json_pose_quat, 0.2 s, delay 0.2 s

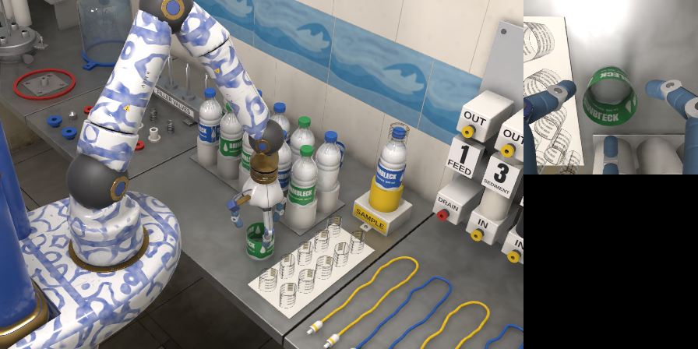R 378 -114 77, -2 0 -100, 49 87 -1, 84, tips 0 -50 147, 43 25 147, -44 25 147. Base. Camera -341 -814 1027, 56 55 -62, 72 -69 4
{"arm": {"position": [0.378, -0.114, 0.077], "rotation": [0.008, -0.252, -0.968, 0.001], "gripper": 0.084, "thumb": [0.000, -0.050, 0.147], "index": [0.043, 0.025, 0.147], "middle": [-0.044, 0.025, 0.147]}, "base": [0.000, 0.000, 0.000]}

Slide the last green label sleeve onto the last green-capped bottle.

{"arm": {"position": [0.379, -0.116, 0.067], "rotation": [0.007, -0.253, -0.968, 0.001], "gripper": 0.074, "thumb": [0.000, -0.045, 0.147], "index": [0.039, 0.023, 0.147], "middle": [-0.040, 0.022, 0.147]}}
